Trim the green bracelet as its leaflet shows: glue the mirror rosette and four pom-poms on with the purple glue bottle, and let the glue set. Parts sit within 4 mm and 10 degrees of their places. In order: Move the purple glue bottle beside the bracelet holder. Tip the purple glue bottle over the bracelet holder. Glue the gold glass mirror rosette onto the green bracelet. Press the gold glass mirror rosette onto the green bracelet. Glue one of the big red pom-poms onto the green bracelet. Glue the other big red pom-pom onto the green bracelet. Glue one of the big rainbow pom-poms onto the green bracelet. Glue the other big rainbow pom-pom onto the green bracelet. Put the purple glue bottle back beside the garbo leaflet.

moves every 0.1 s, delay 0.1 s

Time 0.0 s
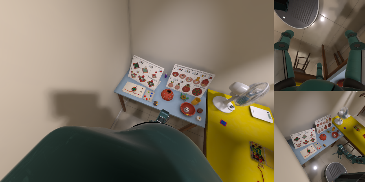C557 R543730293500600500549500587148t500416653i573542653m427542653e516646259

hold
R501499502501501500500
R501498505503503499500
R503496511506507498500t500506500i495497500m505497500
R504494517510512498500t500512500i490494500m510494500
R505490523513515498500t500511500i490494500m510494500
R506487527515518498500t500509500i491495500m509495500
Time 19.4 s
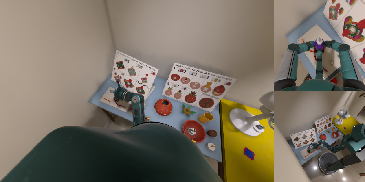C557 R458653347458570557588548506028t500477653i520512653m483510651e504647254

R444509500501496497500
R444508499503496497500
R444508498504497497500
R445507495505497497500
R446507493506496497500
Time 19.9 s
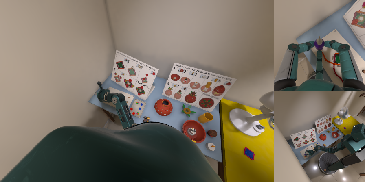C557 R428658346459571557590542513028t500477653i520512653m483510651e497646260

R452509494506497497500
R460512496505498498500
R474518501503498499500
R486521505
R495518506
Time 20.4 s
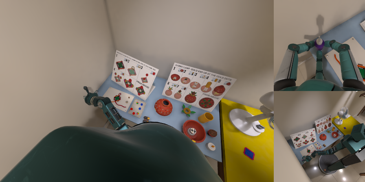C557 R408666345459569560591537520028t500477653i520512653m483510651e489644263

R498511504
R499505502
hold
hold
hold
R501503500
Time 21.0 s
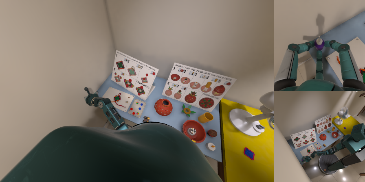C557 R407669346459568560591537520028t500477653i520512653m483510651e488644264

R501507500501500500500
R501511500
R500512500
R500509501
R500505500
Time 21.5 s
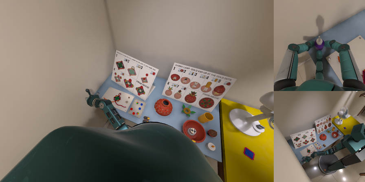C557 R407674346459568561591537521028t500477653i520512653m483510651e489644264

hold
Ri494498498
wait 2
Rt500502499i497499499
Rt500499500i499500500
Ri501500500m499501500
Rt500499500i502501500m498501500
Rt500498500i502501500m497502500
Rt500497500i503501500m497502500
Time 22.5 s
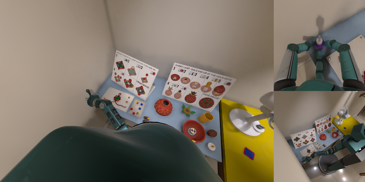C557 R407675346459568561591537521031t500475653i522513653m482510651e489644264

Rt500495500i504502500m495503501
Ri503502499m495503501
hold
Rm497502501
R501498499
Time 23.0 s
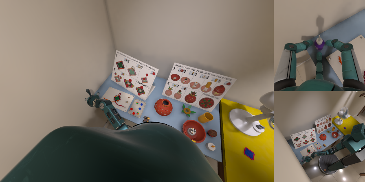C557 R407675346459568561591537521042t500470653i526515652m476514652e489644264

R502494497
R505488493
R508479487
R511477485504499497500
R511481487509496492500
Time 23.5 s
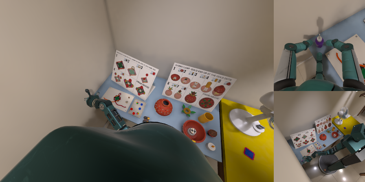C557 R410668342459568561591536521043t500470653i526515652m474515653e491645261

R509489491514494487500
R506496495519492483500
R505501496522490480500
R504501497523489479500
R504499497522489480500
